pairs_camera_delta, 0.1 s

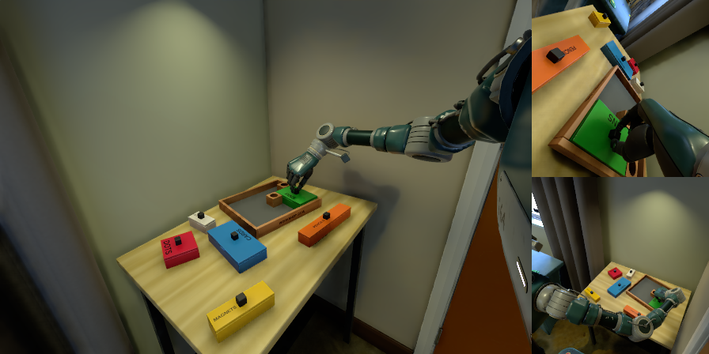R 111 43 877, -18 80 58, -81 21 -55, 6, tips 15 32 124, 16 61 126, 6 44 70, -10 40 61, -20 38 57. Base. Camera 1211, -6 -92 -39

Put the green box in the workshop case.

position x=-2 y=-13 z=-7 grip=+4 thumb thumb_x=+0 thumb_y=-3 thumb_z=+0 index index_x=+0 index_y=+3 index_z=+0 middle middle_x=+0 middle_y=+0 middle_z=+0 ring ring_x=+0 ring_y=+0 ring_z=+0 little little_x=+1 little_y=+0 little_z=+0 | base forward=+0 left=+0 turn_left=+0.0
